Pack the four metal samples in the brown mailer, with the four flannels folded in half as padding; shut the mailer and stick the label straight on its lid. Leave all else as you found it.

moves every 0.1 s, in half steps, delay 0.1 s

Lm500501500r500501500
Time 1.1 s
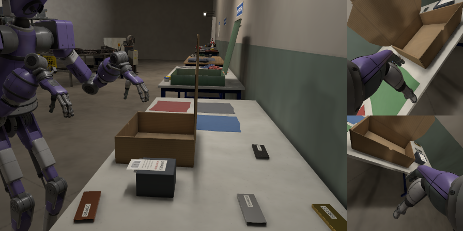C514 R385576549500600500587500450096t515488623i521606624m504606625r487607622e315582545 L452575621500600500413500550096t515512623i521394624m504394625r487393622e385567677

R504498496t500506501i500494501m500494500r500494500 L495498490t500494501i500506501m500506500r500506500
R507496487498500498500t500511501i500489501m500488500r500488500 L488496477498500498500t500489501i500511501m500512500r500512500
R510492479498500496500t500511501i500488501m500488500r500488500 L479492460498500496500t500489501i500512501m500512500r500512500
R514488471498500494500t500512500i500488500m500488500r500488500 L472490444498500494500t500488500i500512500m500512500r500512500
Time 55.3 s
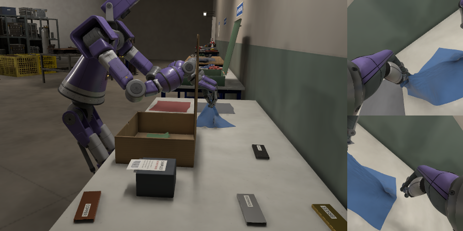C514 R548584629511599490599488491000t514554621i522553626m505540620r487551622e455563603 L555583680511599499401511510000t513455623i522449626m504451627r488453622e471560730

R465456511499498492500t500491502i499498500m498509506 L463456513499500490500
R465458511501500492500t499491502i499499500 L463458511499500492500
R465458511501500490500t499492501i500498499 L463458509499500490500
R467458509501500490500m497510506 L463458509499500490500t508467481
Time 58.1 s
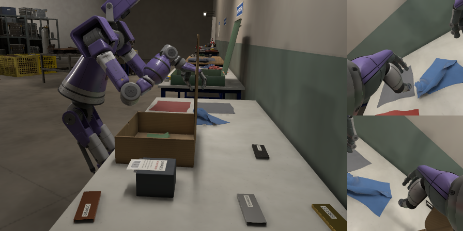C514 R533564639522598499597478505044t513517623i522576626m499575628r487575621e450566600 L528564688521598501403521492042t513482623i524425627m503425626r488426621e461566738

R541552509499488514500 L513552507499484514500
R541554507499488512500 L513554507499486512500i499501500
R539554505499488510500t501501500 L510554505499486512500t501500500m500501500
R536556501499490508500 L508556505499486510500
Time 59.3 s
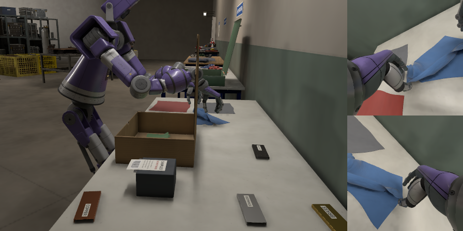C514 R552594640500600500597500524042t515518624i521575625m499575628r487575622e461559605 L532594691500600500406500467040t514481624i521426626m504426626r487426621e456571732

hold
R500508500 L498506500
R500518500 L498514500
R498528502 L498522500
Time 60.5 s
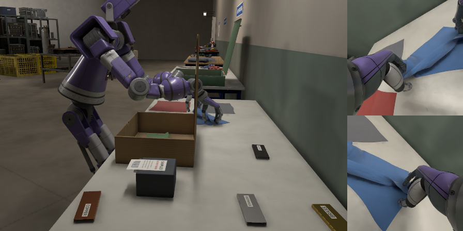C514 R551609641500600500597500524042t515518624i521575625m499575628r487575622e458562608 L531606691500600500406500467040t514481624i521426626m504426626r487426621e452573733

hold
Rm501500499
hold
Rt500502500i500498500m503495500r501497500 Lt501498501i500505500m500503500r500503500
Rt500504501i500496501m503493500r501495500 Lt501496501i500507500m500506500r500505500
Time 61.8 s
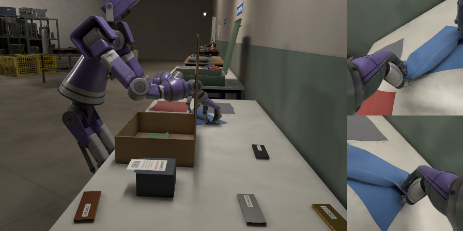C514 R551609641500600500597500524018t515528625i521563626m504560626r488564622e458562608 L531607691500600500406500467014t515470625i522444626m504440625r487437621e452573733

Rt500505500i500494500m500494500r500495500 Lt500496500m500505500r500505500
Rt500505500i500494500m500494500r500495500 Lt500495500i500505499m500506500r500505500
Rt500505500i500494500m500494500r500495500 Lt500494500m500506500r500505500
Rt500506499i500493499m500494499r500495500 Lt500493500m500506500r500505500
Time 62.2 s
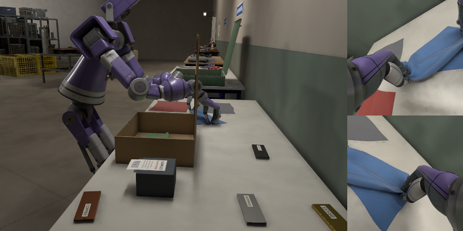C514 R551609641500600500597500524005t515534625i521556626m504552626r488558622e458562608 L531607691500600500406500467003t515466625i521450625m504446626r487443622e452573733

Rt500506500i500493499r500495500 Lt500492499i500503499m500506499r500505500
Rt500506500r500495500 Lt500492498i500505499m501503499r500507500
Rt500504499i499497499r500494500 Lt501486496i499509497m501505498
Rt501511496i498493497m501495497 Lt501481493i498512495m501506497
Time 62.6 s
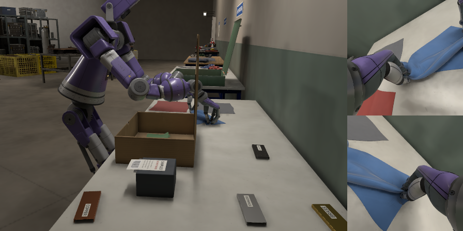C514 R551609641500600500597500524000t515536626i522551626m504550627r488551622e458562608 L531607691500600500406500467000t515464626i522449626m504450626r487451622e452573733

Rt501517494i498490496m501493496 Lt501480493
Rt502519494i499489496
Rr500499500
hold
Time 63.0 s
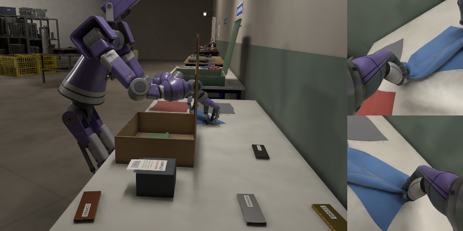C514 R551609641500600500597500524000t515536625i521550626m504550626r488547622e458562608 L531607691500600500406500467000t515464625i520449626m504451626r487453622e452573733

hold
Rm501493497
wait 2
R498492500500498500500t501519493 L500492500
R496482498502496500500 L502482500
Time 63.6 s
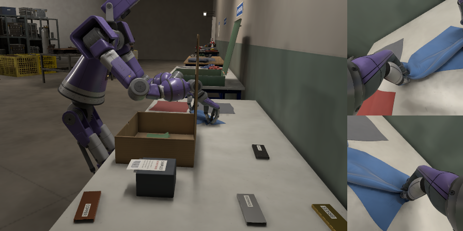C514 R551609641500600500597500524000t516536625i522550626m504549627r488547622e458562608 L531607691500600500406500467000t515464625i520449626m504451626r487453622e452573733

R496470498502496498500 L502474502
R494464496500496498500 L502468502500502498500
R494460496500496498500 L502466502
R494460496502496500500 L500466500500502498500
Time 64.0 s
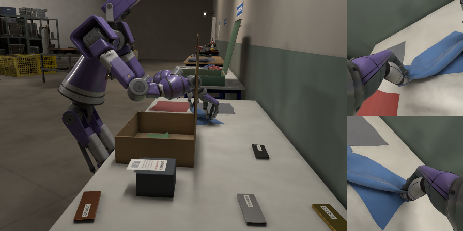C514 R550601641502600500596498528000t515536625i522550625m504549627r488547622e458562605 L531600692501600500405501468000t515464625i520449626m504451626r487453622e454572733

R494462496502496498500 L500466500
R492462497 L502466502502502498500
R490462497500500498500 L502466502502504498500
R488462497502502498500 L500464500502506496500
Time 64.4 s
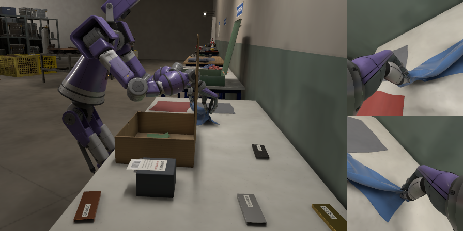C514 R548594640503600501596497529000t515536625i522550625m504549627r488547622e457561603 L532593692503600501405503469000t515464625i520449626m504451626r487453622e455571734

R486464497502504498500 L500466500502508496500
R486464495502506496500 L500466500500508496500e511488513
R486464495502508496500 L500464502500508496500
R484466497500508496500 L500466502502508496500
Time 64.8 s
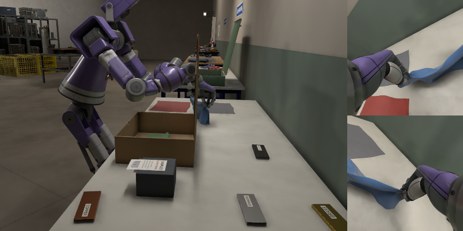C514 R546585639506600502596493526000t515536625i522550625m504549627r488547622e456561600 L532585692506600501403506475000t515464625i520449626m504451626r487453622e457570735

R482466497500510496500 L500466502502508496500
R482464495502510496500 L500464502502510496500
R482464495502510496500 L500462502500510496500
R484466495500508496500 L500466502500510496500
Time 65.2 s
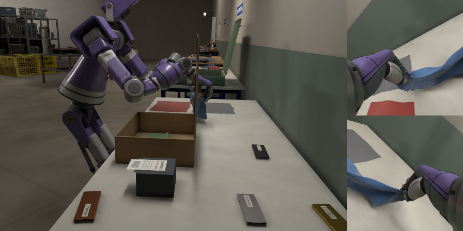C514 R542577638510599502598490519000t515536625i522550625m504549627r488547622e454562599 L532577692510600502402510482000t515464625i520449626m504451626r487453622e459568737

R484468497500508496500 L500470500502508496500
R486470497502508498500 L500470500502508496500
R490478499502506498500 L500476500500506498500
R492484499500504498500 L500484502500504498500
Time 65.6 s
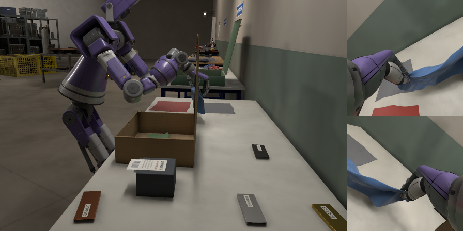C514 R538570638513599502598486512000t515536625i522550625m504549627r488547622e453562598 L532570692513599501402513488000t515464625i520449626m504451626r487453622e461565739

hold
L500498500
hold
hold
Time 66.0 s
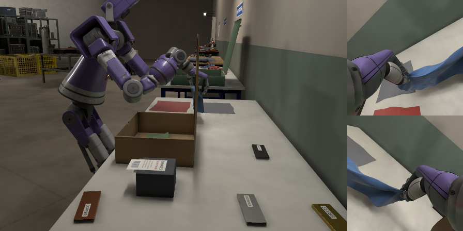C514 R538569637514599502598486511000t515536625i522550625m504549627r488547622e453562598 L532569693514599501402514489000t515464625i520449626m504451626r487453622e462565739

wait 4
R494492498500502498500 L498494500500502498500
R486484497500504494500e495500488 L494486498500504496500
R480478496499506492500 L490478499501506492500
R475474494501508492500 L490472497501508490500
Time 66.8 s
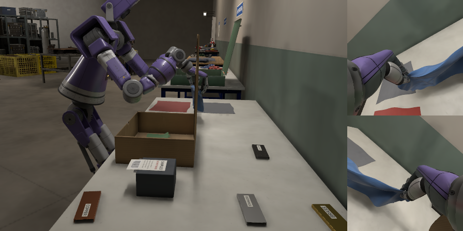C514 R536567637516599502598484510000t515536625i522550625m504549627r488547622e453562597 L531568692515599501402515491000t515464625i520449626m504451626r487453622e462565740

R473470494501508490500 L490470497499508490500
R471472494499508490500 L488472497499508490500
R473472494499508490500 L488472497501508490500
R473472494499508492500 L490472497501508490500
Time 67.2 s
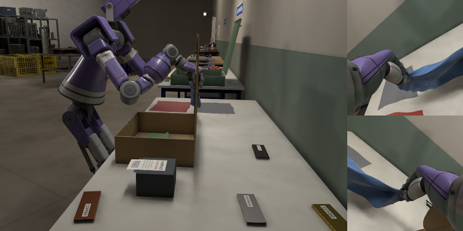C514 R530561636524597501597476503000t515536625i522550626m504549627r488547622e449564594 L529561692524597500403524497000t515464625i520449626m504451626r487453622e461565742

R473472494499510490500 L490470497499508490500
R473470494499510490500 L488470497499508490500e501492514
R473472494499508490500 L488472497499508490500
R473472494499508490500 L490472497501508490500
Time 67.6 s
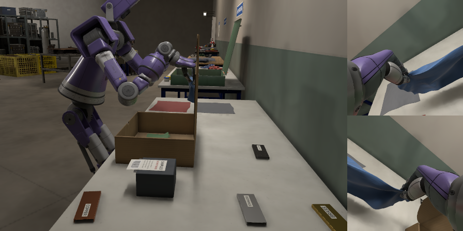C514 R525555634530595499595469497000t515536625i522550626m504549627r488547622e448565594 L527555691530595498405530502000t515464625i520449626m504451626r487453622e461564744

R475474494499508492500 L490474497501508492500
R480476496500506494500 L492476497499506492500
R484482497500504494500m500493496 L494482498500504494500
R488488497500504496500 L496488498500504496500
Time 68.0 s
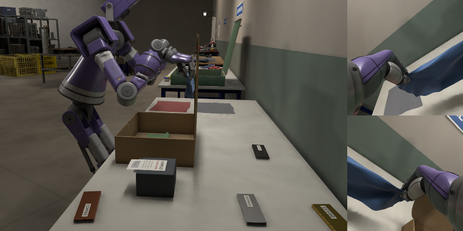C514 R520549633537593497593463492000t515536625i522550626m504549627r488547622e447565594 L525549690537593497407537508000t515464625i520449626m504451626r487453622e462563746

R494494498500502498500 L498494500
hold
hold
hold
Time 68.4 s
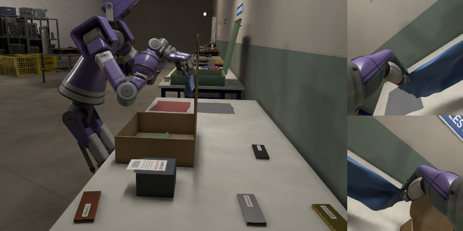C514 R519547633539592496592461491000t515537625i522550626m503548626r488547622e446565594 L525547690538592496408538509000t515464625i520449626m504451626r487453622e462562746

hold
hold
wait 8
B500498500
B499495500
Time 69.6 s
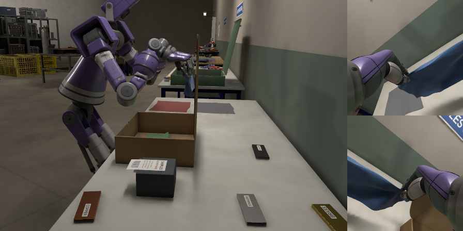C514 R519547633539592496592461491000t515537625i522550626m503548626r488547622e446565593 L525547690538592496408538509000t515464625i520449626m504451626r487453622e462563746

B498491500
B498488500
B497486500
B497483500
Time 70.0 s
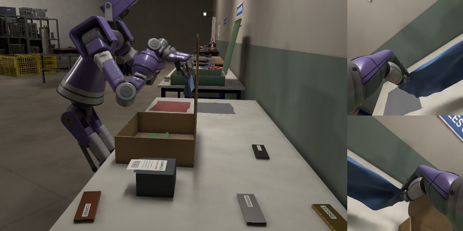C514 R518547630539592496592461491000t515537625i522550626m503548626r488547622e446565590 L524547687538592496408538509000t515464625i520449626m504451626r487453622e461563743

B497481500
B496478500
B495475500
B495473500
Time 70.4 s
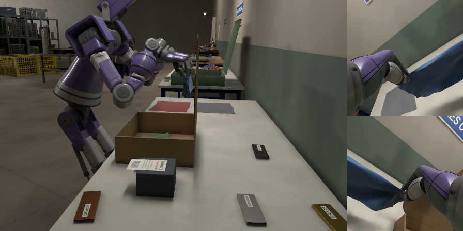C514 R516547622539592496592461491000t515537625i522550626m503548626r488547622e443565582 L522548679538592496408538509000t515464625i520449626m504451626r487453622e458563735

B495471501
B494470501
L500500500 B494468500
B493466500
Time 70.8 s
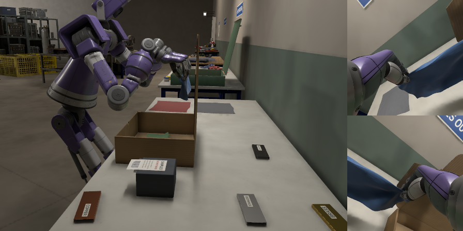C514 R512547609539592496592461491000t515537625i522550626m503548626r488547622e440565570 L518548667538592496408538509000t515464625i520449626m504451626r487453622e455563723

B493465500
B493462500
B493462500
B493462500
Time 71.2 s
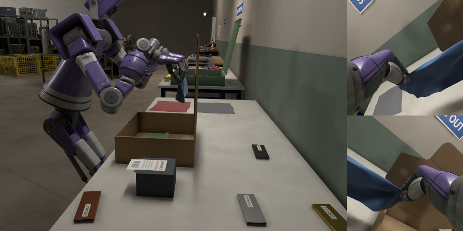C514 R508547594539592496592461491000t515537625i522550626m503548626r488547622e435565555 L513547651538592496408538509000t515464625i520449626m504451626r487453622e450563707

B493461500
B493461501
B493461501
B493460500
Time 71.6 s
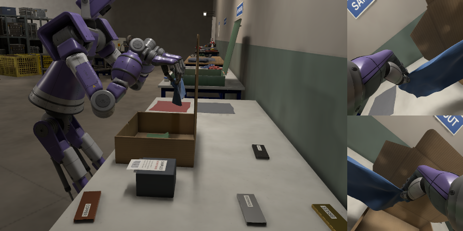C514 R502547575539592496592461491000t515537625i522550626m503548626r488547622e430565534 L508547633538592496408538509000t515464625i520449626m504451626r487453622e444563686

B493462500
B493462500
B493464500
B493464500
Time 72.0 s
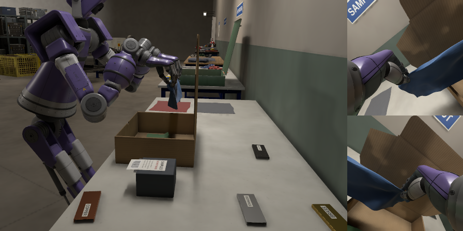C514 R498547559539592496592461491000t515537625i522550626m503548626r488547622e425565517 L503547616538592496408538509000t515464625i520449626m504451626r487453622e440563670

B493465500
B494467500
B494469501
B495471501
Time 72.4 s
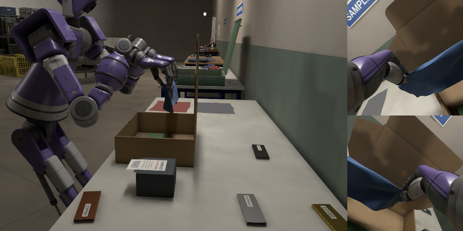C514 R493547544539592496592461491000t515537625i522550626m503548626r488547622e421565503 L499547601538592496408538509000t515464625i520449626m504451626r487453622e435563656

B495473500
B495475500
B496477500
B496480500
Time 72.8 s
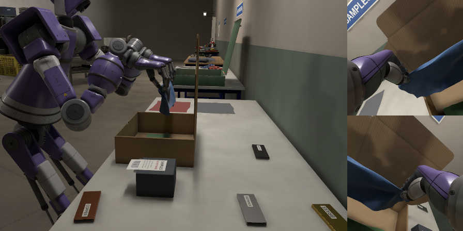C514 R490547533539592496592461491000t515537625i522550626m503548626r488547622e418565492 L496547590538592496408538509000t515464625i520449626m504451626r487453622e432563645

B497483500
B497486500
B498488500
B498490500
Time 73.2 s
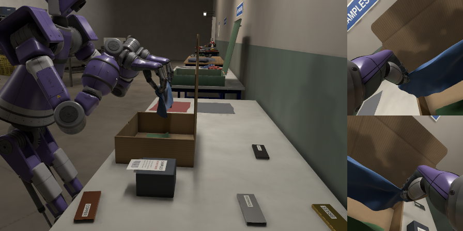C514 R488547526539592496592461491000t515537625i522550626m503548626r488547622e416565486 L494547583538592496408538509000t515464625i520449626m504451626r487453622e431563638

B499494500
B500497500
hold
hold
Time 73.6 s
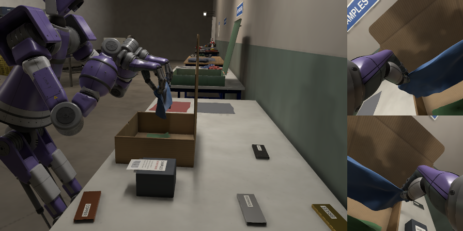C514 R488547523539592496592461491000t515537625i522550626m503548626r488547622e416565484 L493547581538592496408538509000t515464625i520449626m504451626r487453622e430563637

hold
hold
hold
hold
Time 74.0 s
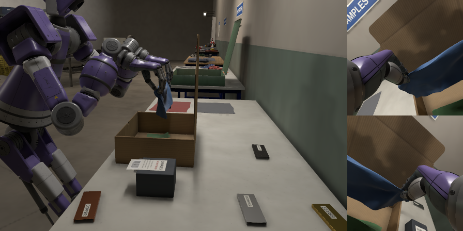C514 R488547524539592496592461491000t515537625i522550626m503548626r488547622e416565484 L493547581538592496408538509000t515464625i520449626m504451626r487453622e430563637

hold
hold
hold
hold
